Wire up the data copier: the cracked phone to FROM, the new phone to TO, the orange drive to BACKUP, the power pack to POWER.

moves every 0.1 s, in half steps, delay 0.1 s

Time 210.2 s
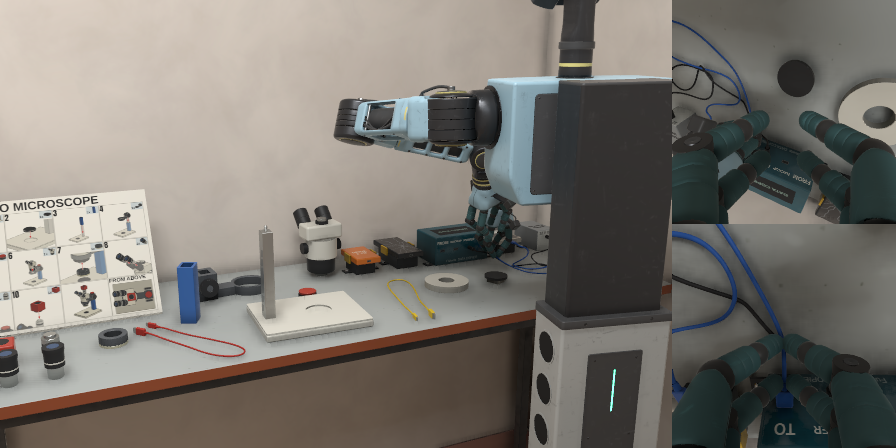C515 R605642716495598520408503462000t518492632i519506633m481509632r481492631e662592651 L594615676519591538418536456022t519519631i519481631m481481631r481519631e511546641

Rt500512494i500482491m500485493r500514493
Rt500513494i500481490m500484492r500515493
Ri500480490m500483492r500516493
Rt500512494i500483491m500485493r500514493
Rt500503497i500494495m500494496r500505497
Rt500494498i500506498m500505499r500495499
Rt500491499i500511499m500508499r500491500
Rt500490500i500512500m500509500r500491500
Rt500494500i500507500m500506500
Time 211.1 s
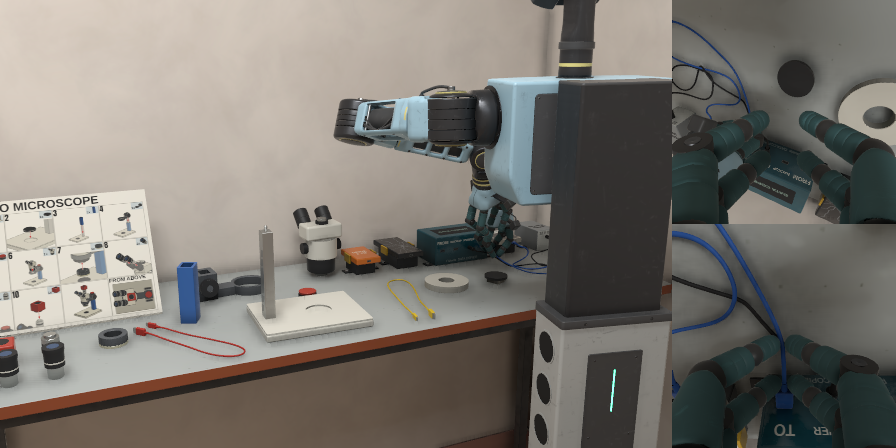C515 R605642716495598520408503462014t518484631i519515631m481515631r481485631e662592651 L594615676519591538418536456022t519519631i519481631m481481631r481519631e511546641

Rt500498500m500502500r500498500
Rt500501500
R502482496502500500500t500501500
R505456488506500502500
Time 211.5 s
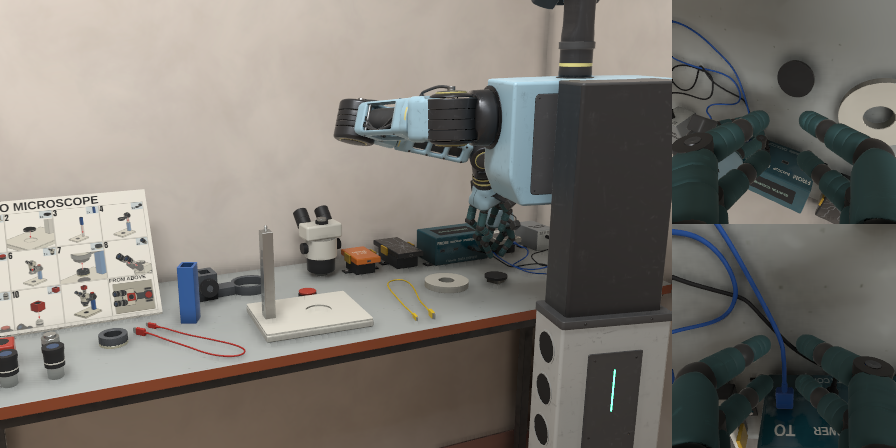C515 R605642716495598520408503462018t518483631i519517631m481517631r481483631e662592651 L594615676519591538418536456022t519519631i519481631m481481631r481519631e511546641

R510432479511500507500
R515420467517500511500
R517432465517500513500
R512456475513500509500
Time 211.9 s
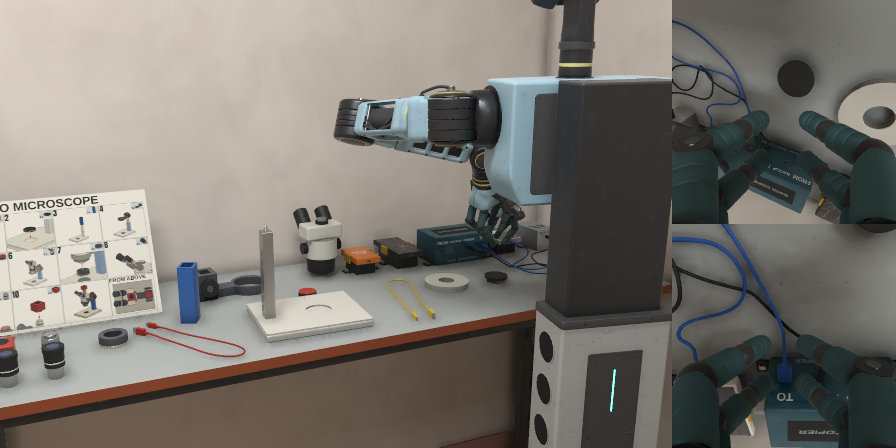C515 R606631712490596528408501462018t518483631i519517631m481517631r481483631e669595648 L594615676519591538418536456022t519519631i519481631m481481631r481519631e511546641

hold
hold
hold
hold
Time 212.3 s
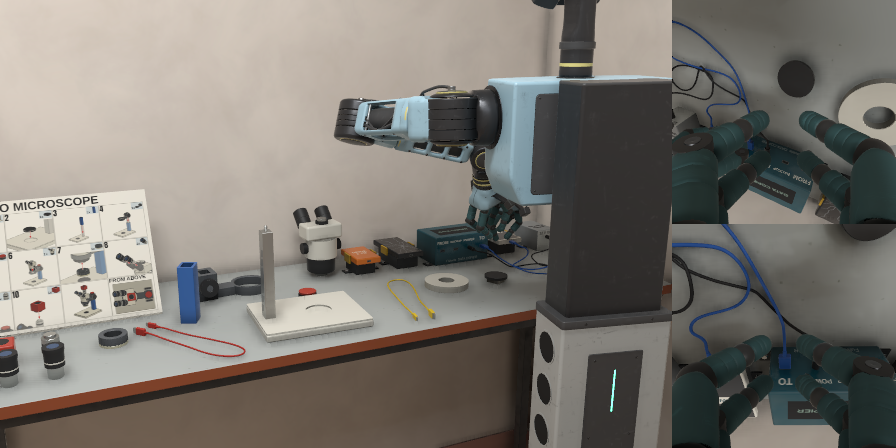C515 R607628711488594530407501462018t518483631i519517631m481517631r481483631e671596647 L594615676519591538418536456022t519519631i519481631m481481631r481519631e511546641

B500500501
B499504507
B496510520
B493517535
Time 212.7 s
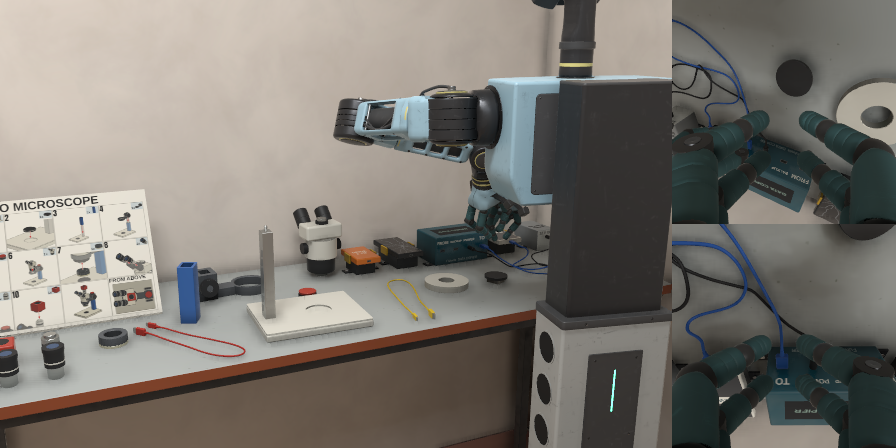C515 R601629710487595530409500459018t518483631i519517631m481517631r481483631e668596647 L589615674517591538419535453022t519519631i519481631m481481631r481519631e508546638

B491523549
B489528560
B486533569
B484535575
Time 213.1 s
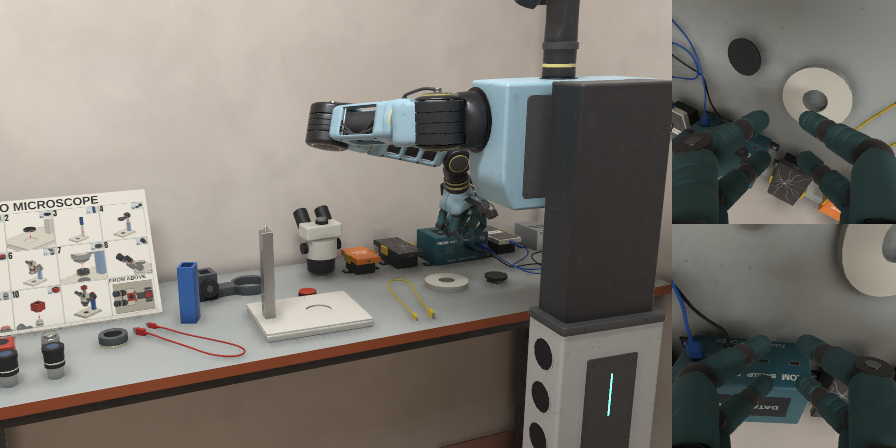C515 R568629698482595527418500443018t518483631i519517631m481517631r481483631e647596648 L562615660511591541429535439022t519519631i519481631m481481631r481519631e491546613

B484537578
B484536579
B485535575
B486532569
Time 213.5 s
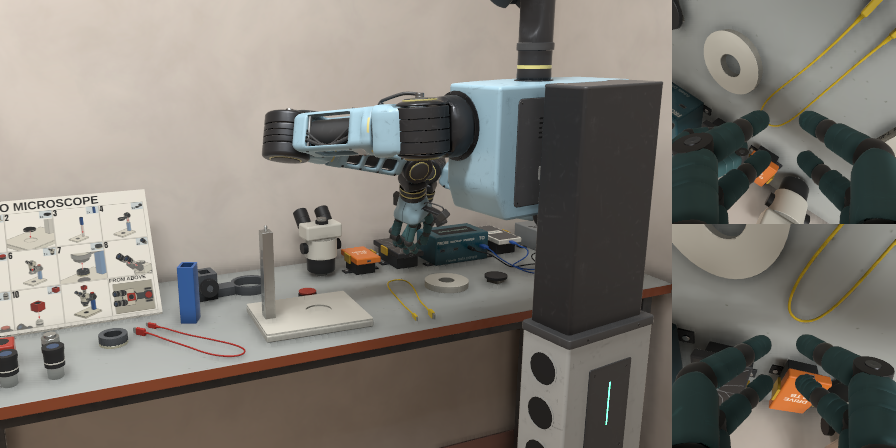C515 R530628674477595523432501427018t518483631i519517631m481517631r481483631e618596644 L533615637502591542444536425022t519519631i519481631m481481631r481519631e474546575

B488528560
B491523549
B494517535
B497510520
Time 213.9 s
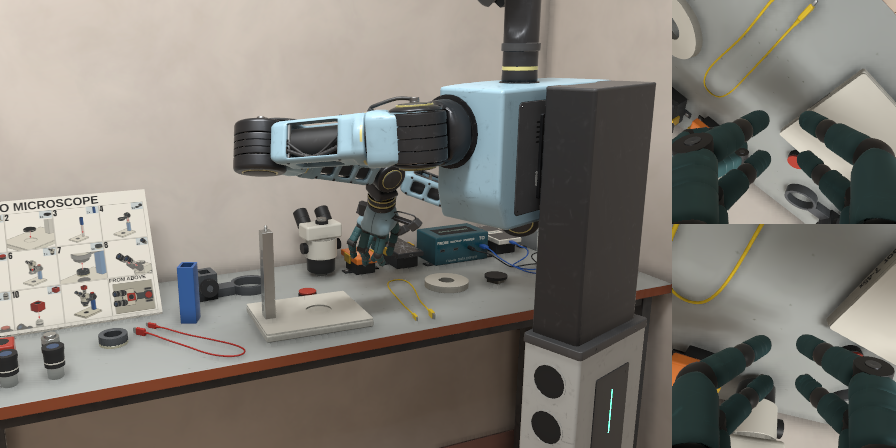C515 R511628657474595520442501419018t518483631i519517631m481517631r481483631e600596638 L518615620496591542454536419022t519519631i519481631m481481631r481519631e468546549

hold
hold
hold
hold
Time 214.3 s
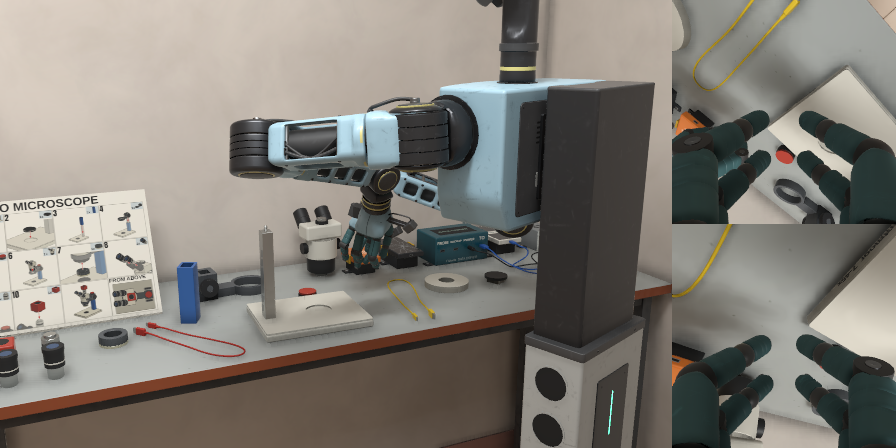C515 R511629658474595519442500418018t518483631i519517631m481517631r481483631e599596637 L519615620496591542454535419022t519519631i519481631m481481631r481519631e467546547

hold
R510496503498498500500 L504502496498492500500t500505500i500495500m500495500r500505500
R521492512496498502500 L510504497496482500500t500512500i500488500m500488500r500512500
R534488523492496503500 L518508499494468500500i500489500
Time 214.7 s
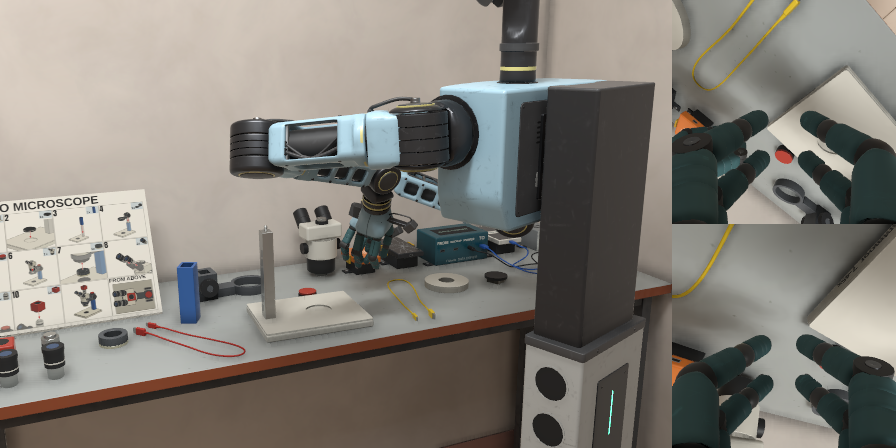C515 R512628658473595518443499418018t518483631i519517631m481517631r481483631e600596638 L519616620494591540459535416036t519527631i519474631m481475631r481526631e468546548

R544486530492494505500 L522510498494460500500
R548484532490492505500 L524512498494454500500t500502500r500503500
R550484532490492503500 L524514496492452499500
R548482532488492503500 L522514496492452499500
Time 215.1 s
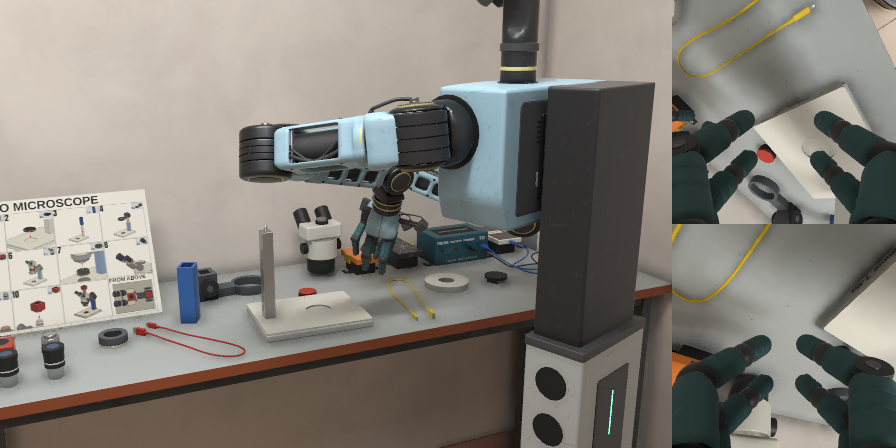C515 R520625663470595511446493416018t518483631i519517631m481517631r481483631e607596640 L522618619485593534482531407045t519531631i519469631m481470631r481530631e471550554

R550484532488492503500 L522514496492452499500
R548484532488492503500 L522512496492454497500e529522540
R550484532490494503500 L524512496492454497500e529520538
R548482532490494503500 L524512496492454495500e529522534
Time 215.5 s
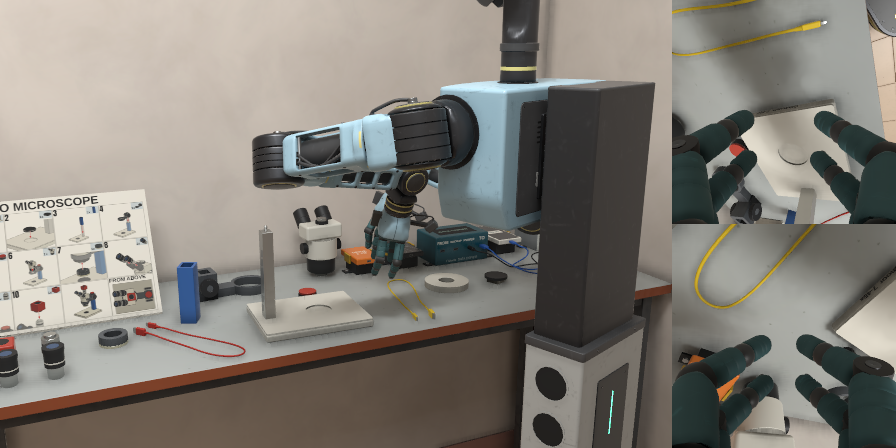C515 R526623668468595504450487415018t518483631i519517631m481517631r481483631e613595643 L525620619479594526504527404045t519531631i519469631m481469631r481530631e476554561

R550484532490494503500 L522514496494452496500e530526530
R548484532488492503500 L522514496494452496500e528526526
R548482532488492503500 L520512496494452496500e526524524
R548482532488492503500 L520512496495452494500
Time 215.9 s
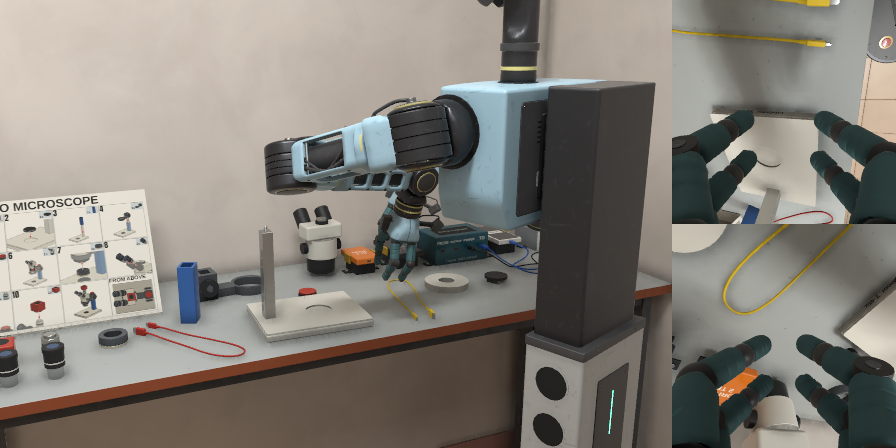C515 R535620674466594496454479414018t518483631i519517631m481517631r481483631e619594645 L529623618476596515534523409045t519531631i519469631m481469631r481530631e480558566

R548484530488492503500 L520512496495452494500
R548484532490492503500 L520514496495454494500
R548484530490492503500 L520512496496454494500
R548482532490492501500 L520514496496454494500
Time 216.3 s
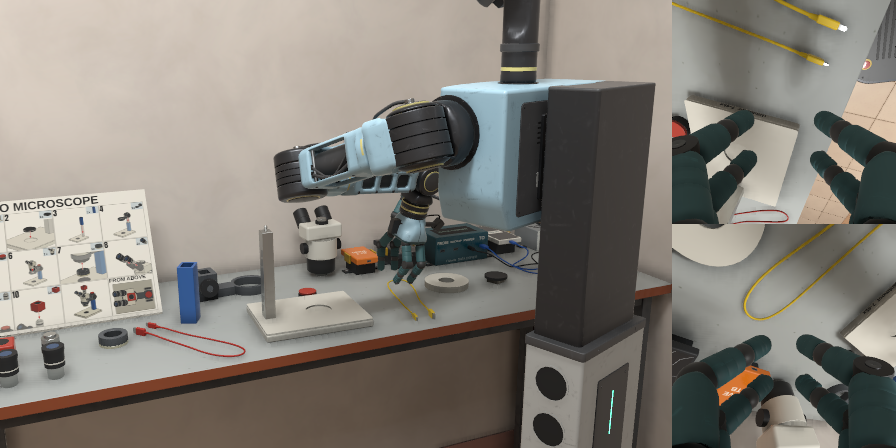C515 R542618679465593489458474413018t518483631i519517631m481517631r481483631e623593647 L532625618476597506555519419045t519531631i519469631m481469631r481530631e485562569

R548482530488492501500 L521514494499452492500
R548482532488492501500 L521514494497452492500
R546484530488492503500 L521514494499452492500
R538486525492494501500e520478520 L518512495499454492500
